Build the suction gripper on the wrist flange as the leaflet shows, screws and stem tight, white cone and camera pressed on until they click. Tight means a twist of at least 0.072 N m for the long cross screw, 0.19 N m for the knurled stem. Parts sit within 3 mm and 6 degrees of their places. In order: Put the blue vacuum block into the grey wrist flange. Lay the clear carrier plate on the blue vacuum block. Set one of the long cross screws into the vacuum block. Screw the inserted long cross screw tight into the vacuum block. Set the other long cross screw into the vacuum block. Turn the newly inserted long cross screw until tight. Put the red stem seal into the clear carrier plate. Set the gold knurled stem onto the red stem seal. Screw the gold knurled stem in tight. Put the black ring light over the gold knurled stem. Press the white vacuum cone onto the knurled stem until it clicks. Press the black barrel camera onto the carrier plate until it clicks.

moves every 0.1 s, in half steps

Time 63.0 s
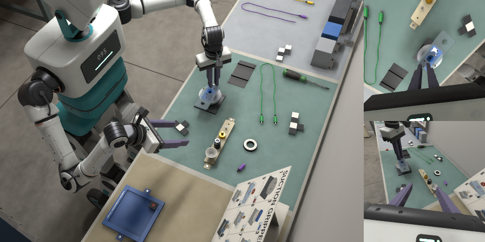C554 R483765431566563541552500415080e391781399 L514789505500600500410500457016e498732578

L500500500500392500500
L500500500500392500500e500496502
L500500500500394500500
L500500500500394500500
L500500500500392500500
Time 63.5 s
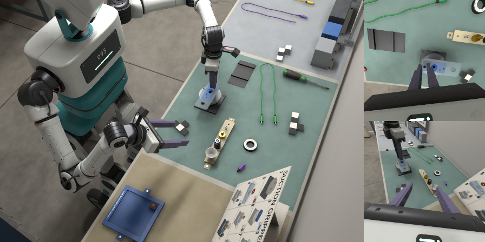C554 R483765431566563541552500415080e391780399 L514789505499600500491500400016e498732578

L500500500500392500500
L500500500500392500500
L500500500500392500500
L500500500500392500500e500498498
L500500500500392500500
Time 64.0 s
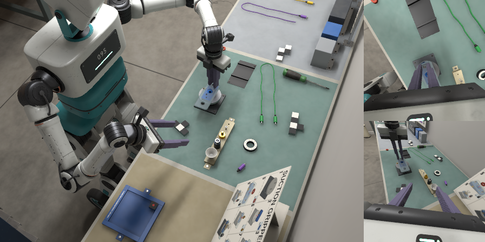C554 R483765431566563541552500415080e391780399 L514789505500600500582500442016e498733578

L500500500500400500500
L500500500500440500500
L500500500500480500500
hold
hold
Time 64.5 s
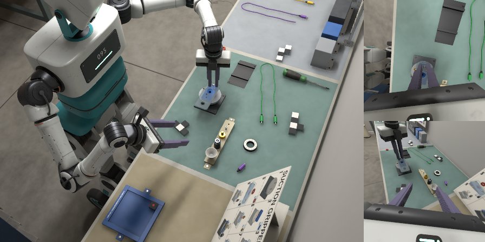C554 R483765431566563541552500415080e391780399 L514789505500600500599500487016e498733578

L500500500500502500484
hold
hold
hold
hold
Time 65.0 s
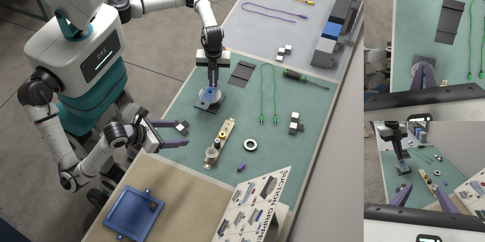C554 R483765431566563541552500415080e391780399 L514789505500600500599500486008e498733578

hold
L500500500500506500500
L500500500500546500500
L500500500502588500500
L500500500502604500500
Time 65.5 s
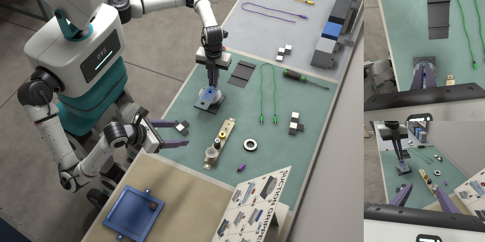C554 R483765431566563541552500415080e391780399 L515789505500600500588500453008e498733578

L498500500500606500500e499494504
L498500500500608500500
L498500500500608500500
L498500500500608500500
L498500500500608500500
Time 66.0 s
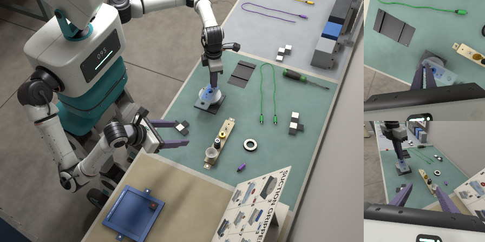C554 R483765431566563541552500415080e391780399 L515789505500600500504500400008e498732578

L498500502500608500500
L498500502500608500500
L498500502502608500500
L498500502502608500500e503490496
L498500502502608500500
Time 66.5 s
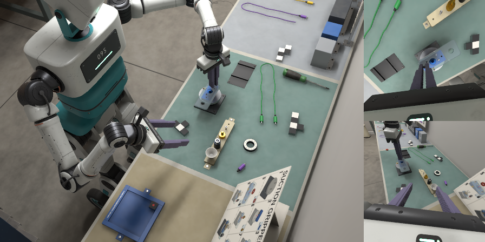C554 R483765431566563541552500415080e391781399 L515789505500600500416500446008e498732578

L500500502502606500500
L500500502502606500500
L500500502500608500500
L500500502500608500500
L500500502502608500500
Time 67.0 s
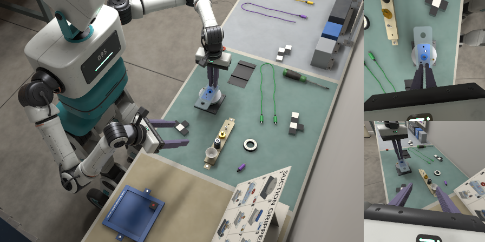C554 R483765431566563541552500415080e391781398 L514790505500600499411500545008e498732578

L500500502502608500500
L500500502502608500500
L500500502500608500500e500492500
L502500502500608500500
L502500502500606498500
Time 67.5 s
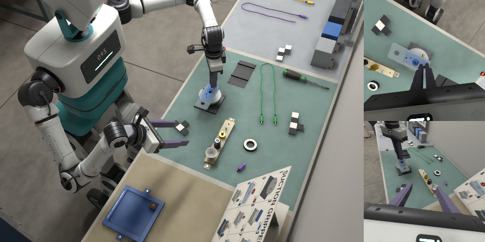C554 R483765431566563541552500415080e391781399 L514790505500600499495501600008e498731578

L502500500500606498500
L500500500502608498500
L500500500502608498500
L500500500500608500500
L500500500500600500500
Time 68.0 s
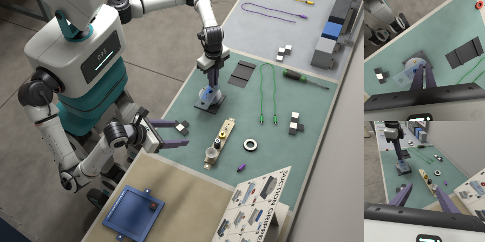C554 R483765431566563541552500415080e391781399 L514790505500600500583500555008e498731578

L500500500500562500500
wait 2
L500500500500500500500
hold
L500500500500500500510
L500500500500500500508
hold
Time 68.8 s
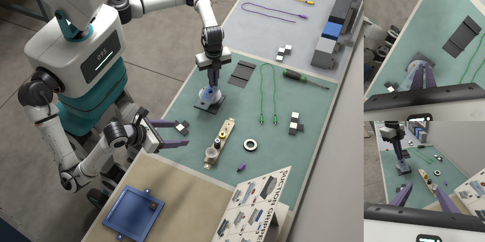C554 R483765431566563541552500415080e391781399 L514790505500600500595500531008e498731578

hold
hold
hold
L500500500500492500500
L500500500500454500500
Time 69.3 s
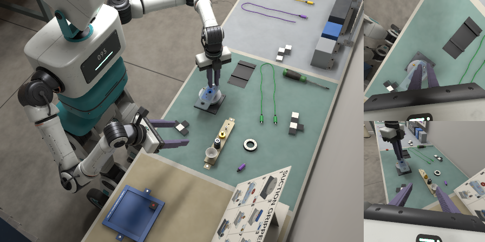C554 R483765431566563541552500415080e391781399 L514790505500600500593500538016e498731578

L500500500500412500500e500496502
L500500500500396500500
L500500500500394500500
L500500500500392500500
L500500500500392500500
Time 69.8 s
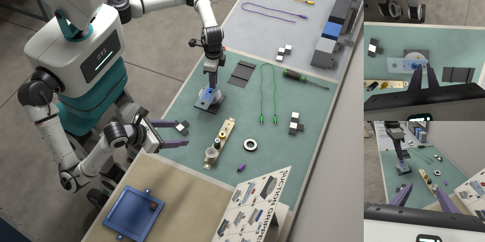C554 R483765431566563541552500415080e391780399 L514790505500600500518500598016e498731578

L500500500500392500500e499498504
L500500500498392500500
L500500500498392500500
L500500500500392502500
L500500500500392502500
